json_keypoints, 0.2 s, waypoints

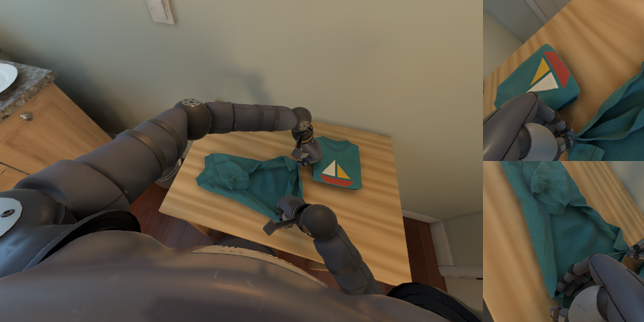R 265 -95 814, -24 -10 -96, 88 39 -26, 22, tips 15 30 124, 21 66 127, 4 68 126, -14 69 123, -29 70 110. L 498 -138 813, 1 18 -98, 3 98 18, 0, tips 15 -43 124, 22 -52 126, 3 -46 124, -13 -47 122, -28 -49 109. Camera 114 14 1430, 48 11 -87, 22 -98 0
{"right": {"points": [294.2, -82.8, 930.0, 246.4, -103.0, 819.7, 283.6, -86.6, 808.7], "thumb": [14.9, 29.9, 124.3], "index": [21.4, 65.8, 126.5], "middle": [3.9, 68.2, 126.2], "ring": [-13.6, 68.5, 122.8], "little": [-28.9, 69.7, 110.4]}, "left": {"points": [496.5, -159.1, 930.9, 498.3, -128.2, 814.5, 497.6, -147.8, 811.0], "thumb": [15.1, -42.6, 123.7], "index": [22.3, -51.7, 126.1], "middle": [3.0, -45.6, 124.4], "ring": [-12.6, -47.3, 121.8], "little": [-27.9, -49.0, 109.0]}}

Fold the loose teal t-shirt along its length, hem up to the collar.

{"right": {"points": [291.8, -84.0, 931.5, 238.1, -108.5, 822.4, 293.3, -83.2, 807.5], "thumb": [14.9, 17.9, 124.3], "index": [21.4, 74.8, 125.5], "middle": [3.7, 73.9, 125.2], "ring": [-12.6, 74.5, 121.8], "little": [-27.9, 76.7, 109.4]}, "left": {"points": [496.6, -159.2, 930.8, 498.3, -128.2, 814.4, 497.7, -147.9, 810.9], "thumb": [20.9, -81.1, 100.2], "index": [17.6, -24.6, 111.8], "middle": [5.3, -36.4, 118.4], "ring": [-12.6, -48.0, 121.8], "little": [-27.8, -49.6, 108.9]}}
